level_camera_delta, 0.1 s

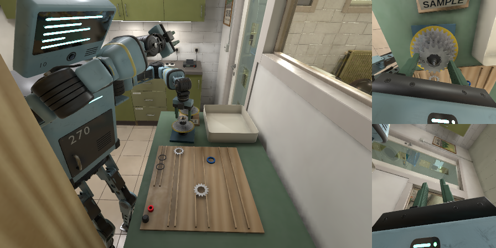R -50 109 843, 44 -2 90, -49 -84 22, 29. L -11 550 901, 0 100 1, 94 0 -34, 70. Base. Camera 688, 1 55 83, 100 -1 0

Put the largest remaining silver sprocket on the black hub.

R500500500 L500501499500500500492 B500500500
